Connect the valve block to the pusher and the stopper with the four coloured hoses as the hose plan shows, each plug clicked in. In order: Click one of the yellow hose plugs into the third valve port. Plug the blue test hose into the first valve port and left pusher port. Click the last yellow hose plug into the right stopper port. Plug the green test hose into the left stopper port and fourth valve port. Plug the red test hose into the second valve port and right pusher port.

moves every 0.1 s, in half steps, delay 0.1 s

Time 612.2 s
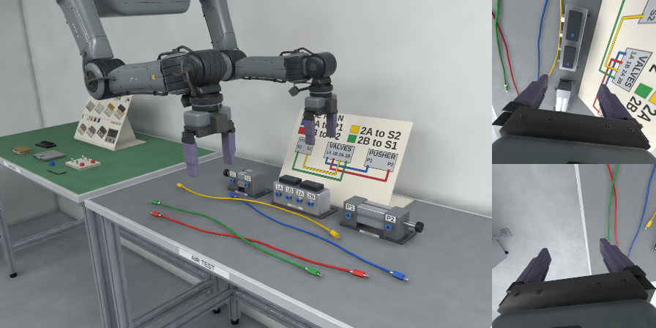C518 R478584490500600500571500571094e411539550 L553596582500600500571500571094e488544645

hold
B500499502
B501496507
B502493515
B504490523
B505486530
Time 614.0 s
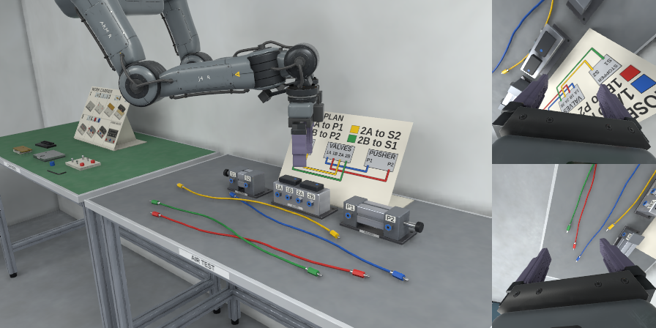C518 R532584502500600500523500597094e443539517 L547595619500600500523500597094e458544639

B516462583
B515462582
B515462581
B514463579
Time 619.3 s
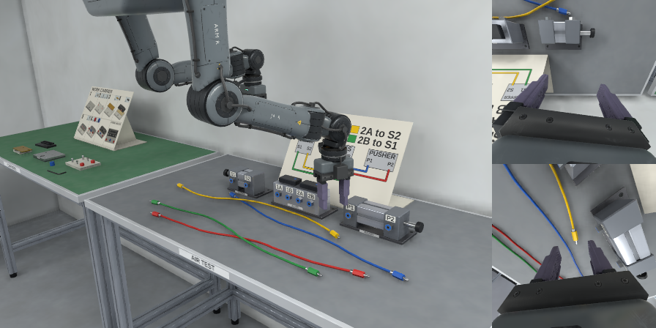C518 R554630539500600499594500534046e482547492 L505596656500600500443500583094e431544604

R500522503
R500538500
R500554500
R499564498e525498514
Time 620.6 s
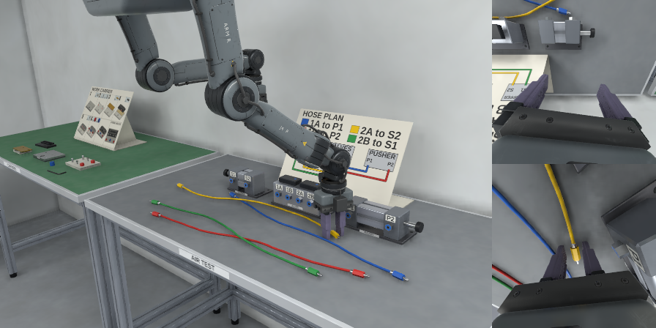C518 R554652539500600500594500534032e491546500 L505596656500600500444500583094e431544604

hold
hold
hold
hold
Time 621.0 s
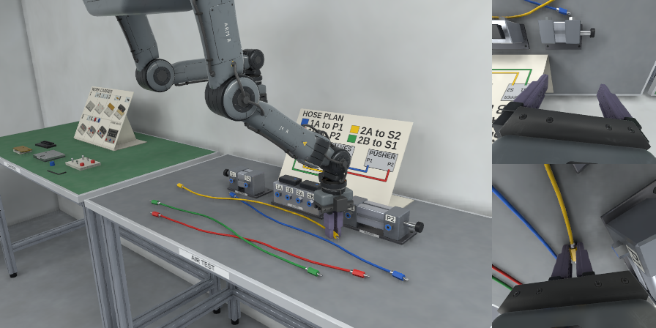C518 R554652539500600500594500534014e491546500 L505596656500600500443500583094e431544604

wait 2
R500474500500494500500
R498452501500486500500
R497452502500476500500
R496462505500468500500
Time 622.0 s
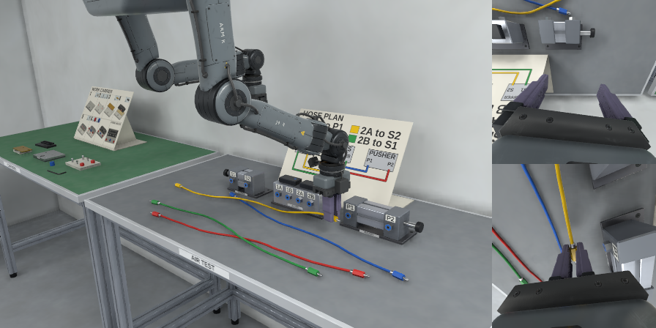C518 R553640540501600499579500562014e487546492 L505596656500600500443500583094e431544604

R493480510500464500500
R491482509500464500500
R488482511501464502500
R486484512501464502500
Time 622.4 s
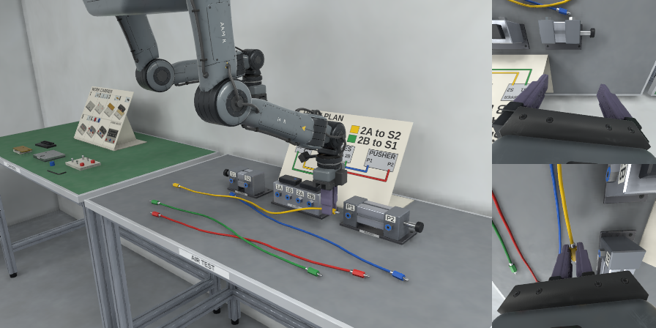C518 R551635542500600499558501581014e487547489 L505596656500600500443500583094e431544604

R486488512500464500500
R486488512500464500500e510500486
R486490515500464500500
R486492518500464500500
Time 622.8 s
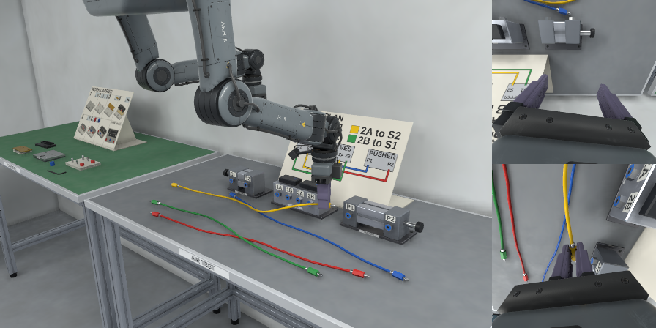C518 R548632545500600499533501594014e487546486 L505596656500600500443500583094e431544604

R483494517501464502500
R483496517501464502500
R484498516500464500500
R484498516500464500500
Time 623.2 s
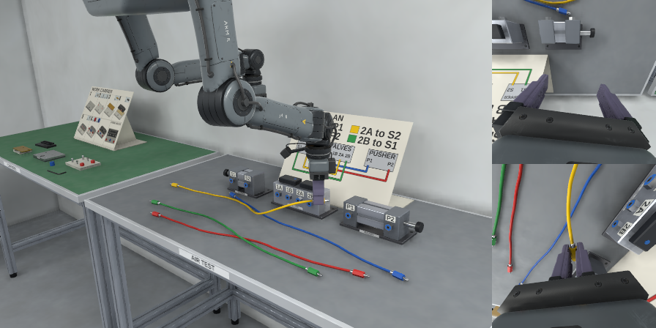C518 R545631548500600500506500600014e489546485 L505596656500600500443500583094e431544604

R484500516500464503500
R483500517500464503500
R484502519500464500500
R484504519500462500500
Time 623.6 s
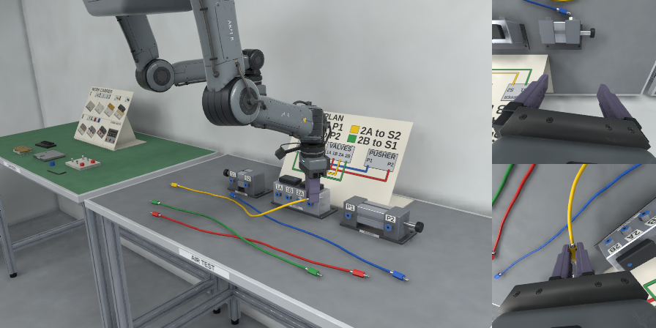C518 R541631552500600499478501598014e491546485 L505596656500600500443500583094e431544604

R486504518500462500500
R486504518501464502500
R484506519501464502500
R482510520500464500500
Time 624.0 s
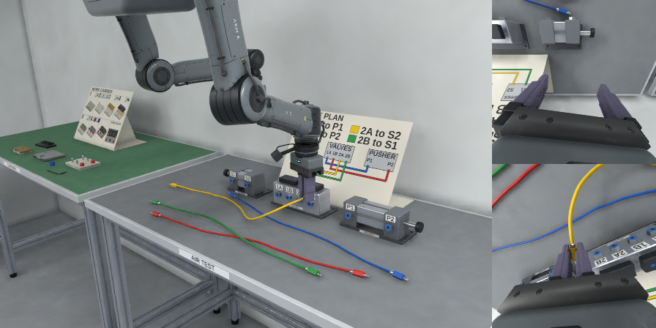C518 R538632556500600499451500587014e495546485 L505596656500600500443500583094e431544604

R483514524500468500500
R484520526500472500500
R489520523500482500500
R496518515
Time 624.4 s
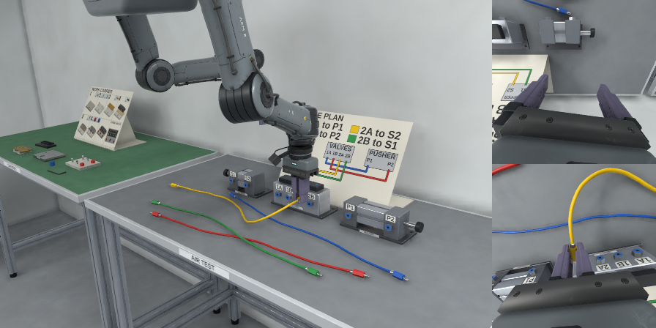C518 R534635561500600499431501573014e500545488 L505596656500600500444500583094e431544604

R499510508
R500504503
hold
hold
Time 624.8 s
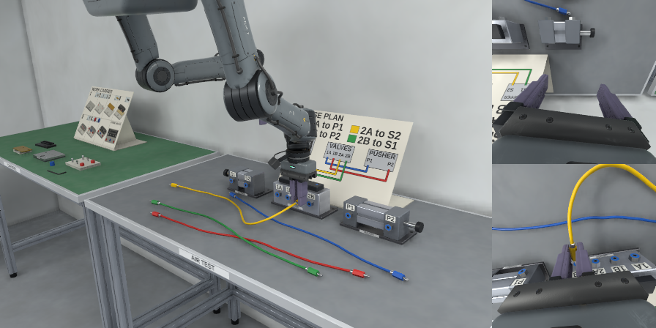C518 R533637563500600499429500571014e501545490 L505596656500600500444500583094e431544604

R500500500500498500500
R497500502
R486500515
R472502527
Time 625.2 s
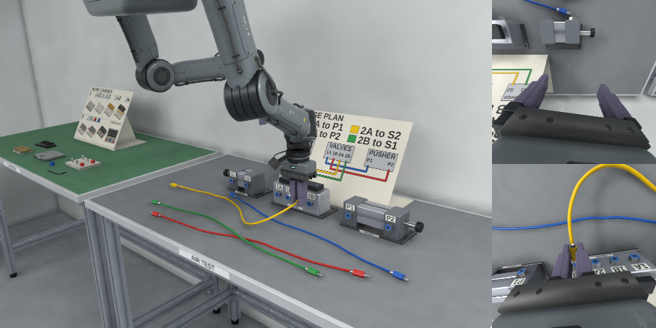C518 R533637563500600499429500570014e501545490 L505596656500600500444500583094e431544604

R470510534502500499500
R478518531
R492520523
R501520519501500502500
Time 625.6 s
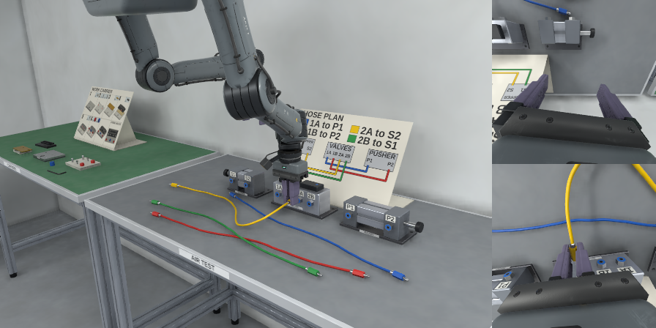C518 R528640570501600500429501570014e501545495 L505596656500600500443500583094e431544604

R506512513
R509504509
R509500509
R510498510
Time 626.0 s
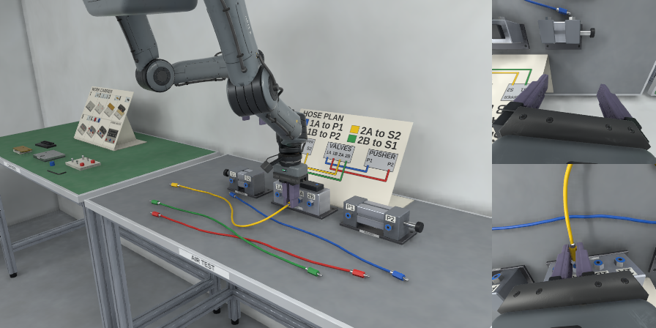C518 R529643573500600500429500570014e503544499 L505596656500600500443500583094e431544604

R511496512
R515494514
hold
hold
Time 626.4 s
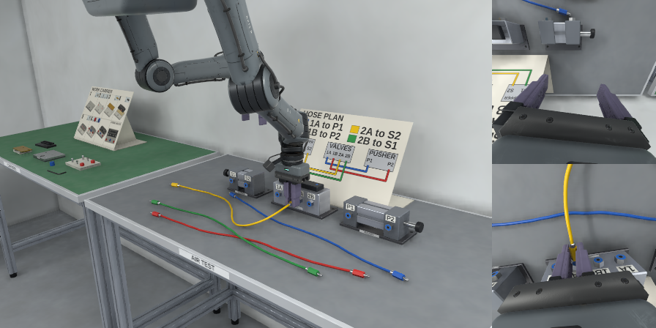C518 R530643574499600499428500570014e504543502 L505596656500600500444500583094e431544604

hold
hold
R513496515
R519496521
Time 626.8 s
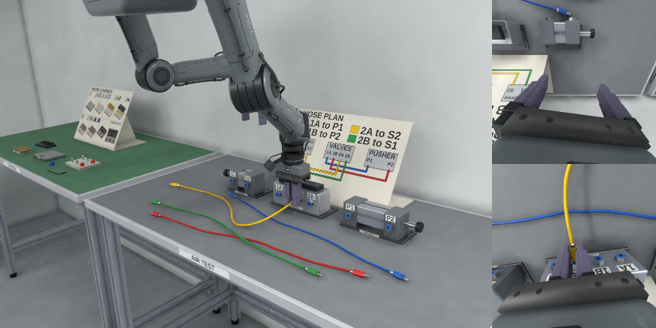C518 R530643574499600499428500570014e504543503 L505596656500600500444500583094e431544604

R523494525505502497500
R528492529
R526490526504500495500
hold
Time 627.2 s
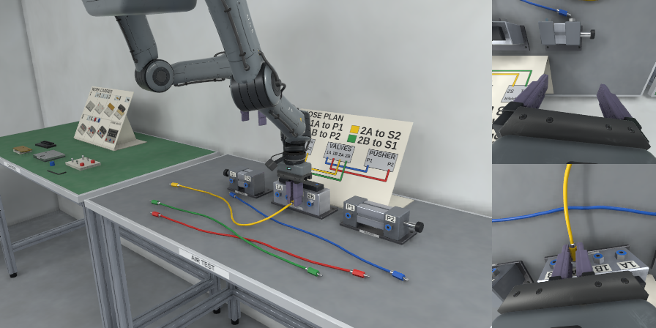C518 R531643576499600499429500570014e505542505 L504596655500600500444500583094e431544604

R517492517
R509496509505500497500
R502498503
R497498500
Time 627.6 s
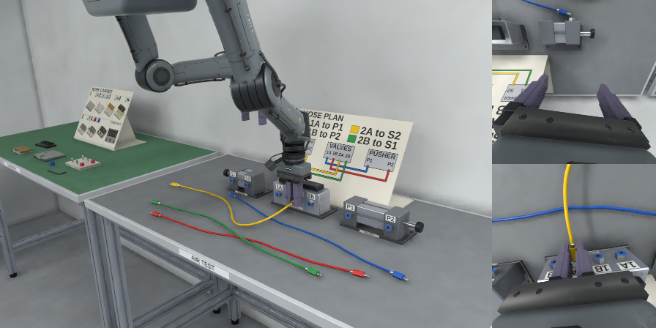C518 R531643576500600499429501570014e505543504 L505596656500600500443500582094e431544604

R496498498503500500500
hold
R496498498500500500500
hold
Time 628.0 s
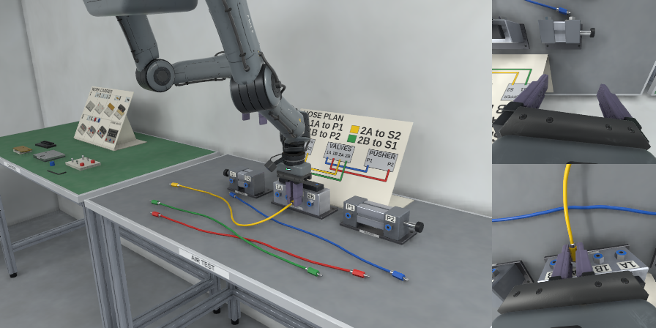C518 R531643576500600501429500570014e504543503 L505595656500600500443500582094e431544604

R496498498500500500518
R497498500
R500498500
hold
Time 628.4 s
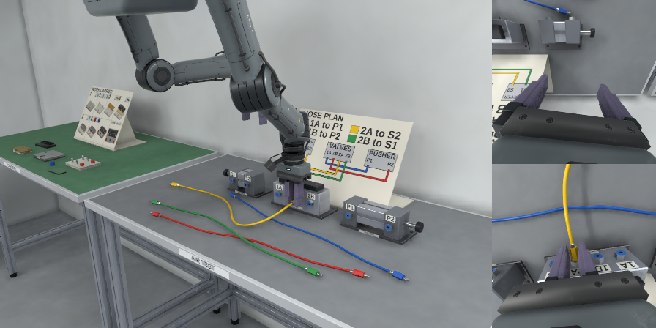C518 R531642576500600501429500570028e504543503 L505596656500600500444500583094e431544604

R502496499
R504476492e502502482
R509454479
R526450450498506501500
